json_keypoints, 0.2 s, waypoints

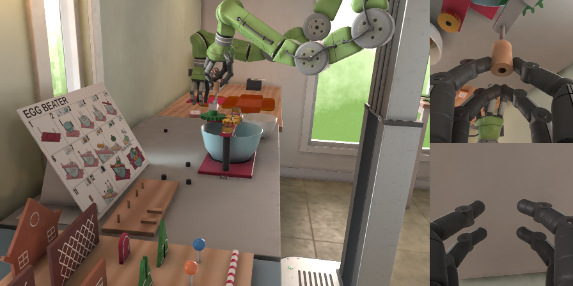R 591 -249 951, 0 0 -100, 12 99 0, 35, tips 18 -26 146, 18 26 147, -18 26 147, -18 -26 147. L 491 -13 1075, 21 -33 -92, 87 50 2, 16, tips 19 16 146, 18 -16 146, -18 -6 146, -18 4 146. Base. Camera 289 1304 1269, 14 -94 -31, -99 -16 3
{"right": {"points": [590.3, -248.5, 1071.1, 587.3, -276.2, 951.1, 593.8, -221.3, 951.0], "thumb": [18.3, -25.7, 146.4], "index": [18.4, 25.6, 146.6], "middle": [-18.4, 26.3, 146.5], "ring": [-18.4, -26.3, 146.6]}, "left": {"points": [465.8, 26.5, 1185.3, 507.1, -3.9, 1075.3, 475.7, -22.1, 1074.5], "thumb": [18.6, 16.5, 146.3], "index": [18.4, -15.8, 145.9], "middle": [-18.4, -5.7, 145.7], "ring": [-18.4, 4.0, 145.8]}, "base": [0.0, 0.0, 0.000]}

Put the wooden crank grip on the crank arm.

{"right": {"points": [590.3, -248.6, 1071.1, 587.3, -276.2, 951.1, 593.8, -221.6, 951.0], "thumb": [18.3, -25.6, 146.4], "index": [18.4, 25.2, 146.6], "middle": [-18.4, 25.8, 146.5], "ring": [-18.4, -26.0, 146.6]}, "left": {"points": [465.5, 27.3, 1180.6, 500.4, -6.9, 1070.4, 481.9, -17.6, 1070.0], "thumb": [18.6, -5.5, 135.7], "index": [18.4, 15.2, 130.3], "middle": [-18.4, 22.4, 127.5], "ring": [-18.4, -25.4, 126.4]}, "base": [-0.2, -0.1, 0.000]}
